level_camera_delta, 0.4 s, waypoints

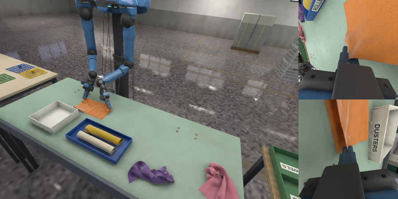R -521 790 1072, -21 70 -68, -21 -71 -67, 2. L -278 791 957, 42 66 -62, -37 75 54, 6. Base. Camera 824, 5 58 81, 100 -8 0

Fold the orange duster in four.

R503510505499500500498 L503510506500499500494 B500500500
